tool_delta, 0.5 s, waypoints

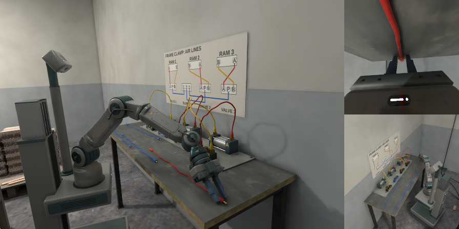R 145 414 598, 36 69 -62, 86 0 51, 24. Base. Camera 429, -1 20 98, 100 4 0

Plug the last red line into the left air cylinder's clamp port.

R504502494500500500476 B500500500
